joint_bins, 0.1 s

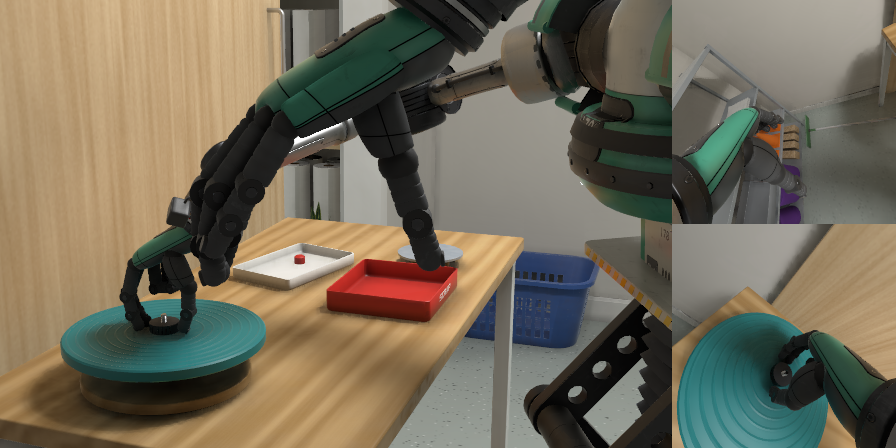R joints 71 40 -83 87 37 -73 80, 592 -192 883, -2 0 -100, 92 -40 -1, 46, tips 15 16 124, 24 77 125, 6 77 125, -10 40 66, -22 39 60. L joints 55 110 -38 117 98 -61 16, 406 437 1150, 0 0 -100, -100 0 0, 96, tips 15 12 123, 21 -106 124, 4 -106 125, -13 -107 122, -28 -104 102. Torso joints 306. Base. Camera 423 933 1292, -5 -97 -25, -100 5 -1

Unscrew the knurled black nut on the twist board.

128 130 128 126 129 131 125 121 128 128 128 128 128 128 128 128 128 128 128 128 128 128 128 128 128 128 128 128 128 128 255 128 128 128 128 128 128 128 128 128 128 128 128 128 128 128 128 128 128 128
